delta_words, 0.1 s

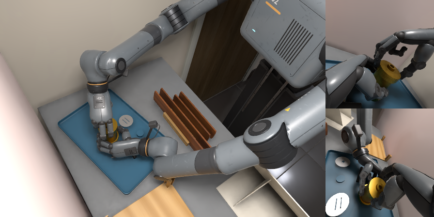R -103 731 418, 0 100 2, 15 2 -99, 58, tips 16 9 123, 27 84 125, 6 84 124, -13 40 59. L -101 782 415, -58 37 72, 78 -1 63, 48, tips 17 -14 124, 26 -78 124, 6 -79 125, -14 -43 57. Base. Camera 832, 10 82 56, 99 -12 0

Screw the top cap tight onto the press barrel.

R right 1 down 1 near 1 tipnear 1 cw 20 close 15t503523497i499488499m500491498r500500499 L right 0 tipaway 0 close 14t506459488i499521495m500522493r500500500 B500500500
